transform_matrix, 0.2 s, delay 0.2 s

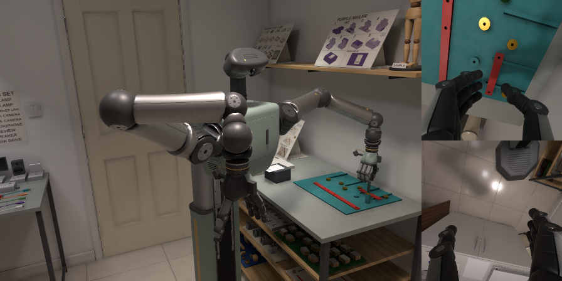R 378 -346 351, 0 -1 -100, 0 100 -1, 126, tips 0 -75 145, 23 74 147, 0 74 147, -23 74 147. L 239 738 102, -1 -5 -100, 19 98 -5, 33, tips 0 26 144, 23 -25 146, 0 -25 146, -23 -25 147. Base. Camera 936 -906 800, -73 63 -27, 66 75 -5
right matrix: -1.000 -0.001 -0.001 0.378 -0.001 1.000 -0.007 -0.346 0.001 -0.007 -1.000 0.351; gripper: 0.126; thumb: 0.000 -0.075 0.145; index: 0.023 0.074 0.147; middle: 0.000 0.074 0.147; ring: -0.023 0.074 0.147
left matrix: -0.981 0.195 -0.009 0.239 0.195 0.980 -0.047 0.738 0.000 -0.048 -0.999 0.102; gripper: 0.033; thumb: 0.000 0.026 0.144; index: 0.023 -0.025 0.146; middle: 0.000 -0.025 0.146; ring: -0.023 -0.025 0.147
base: 0.000 0.000 0.000

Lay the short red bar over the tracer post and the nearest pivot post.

right matrix: -1.000 -0.001 -0.001 0.378 -0.001 1.000 -0.006 -0.346 0.001 -0.006 -1.000 0.351
left matrix: -0.939 0.344 -0.016 0.245 0.344 0.938 -0.040 0.740 0.001 -0.043 -0.999 0.077; gripper: 0.034; thumb: 0.000 0.026 0.145; ring: -0.023 -0.025 0.146
